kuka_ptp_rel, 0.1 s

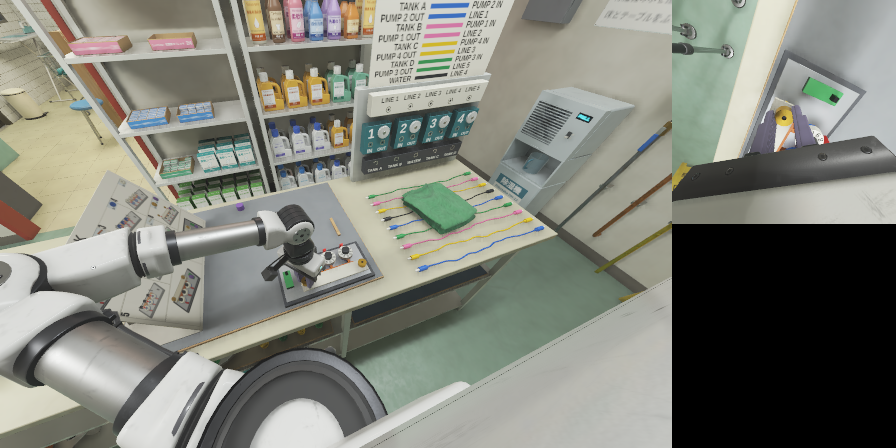R joints -56 103 100 137 87 74 153, 562 -60 71, -1 0 -100, 79 61 -1, 23. Torso joints 638. Base. Camera 244 -28 629, 64 -24 -73, -36 -93 0

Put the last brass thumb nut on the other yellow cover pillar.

PTP_REL {A1 0.01, A2 -0.02, A3 0.01, A4 -0.02, A5 0.02, A6 0.01, A7 1.75}
GRIP(33.2)
